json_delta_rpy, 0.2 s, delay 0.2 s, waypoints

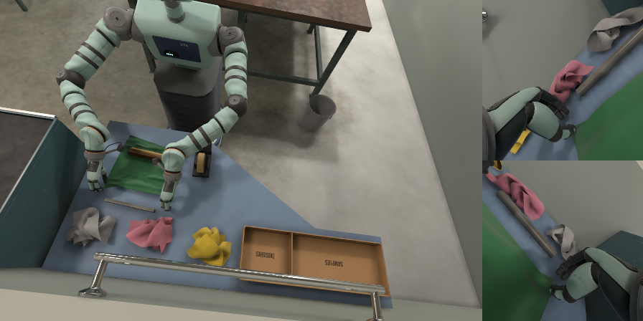R 735 -176 16, 24 0 -97, 97 0 24, 20, tips 13 23 104, 18 56 106, 4 56 106. L 768 88 17, 24 0 -97, -97 0 -24, 20, tips 13 -23 104, 18 -55 105, 3 -55 105. Base. Camera 961 297 875, -44 5 -90, -12 99 11

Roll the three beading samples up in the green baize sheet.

{"right": {"position": {"x": 4.1, "y": 6.1, "z": 18.5}, "rotation": {"roll": -0.1, "pitch": 0.0, "yaw": 0.0}, "grip": 0.34, "thumb": {"thumb_x": -2.8, "thumb_y": -4.5, "thumb_z": 0.7}, "index": {"index_x": 0.0, "index_y": 1.6, "index_z": -1.0}, "middle": {"middle_x": 0.0, "middle_y": 2.1, "middle_z": -0.5}}, "left": {"position": {"x": -3.4, "y": 1.6, "z": 19.9}, "rotation": {"roll": 0.1, "pitch": 0.0, "yaw": 0.0}, "grip": 0.31, "thumb": {"thumb_x": -0.5, "thumb_y": 3.8, "thumb_z": 0.6}, "index": {"index_x": 0.0, "index_y": -1.6, "index_z": 0.0}, "middle": {"middle_x": 0.0, "middle_y": -1.0, "middle_z": 0.0}}, "base": {"forward": -0.2, "left": -0.4, "turn_left": 0.0}}
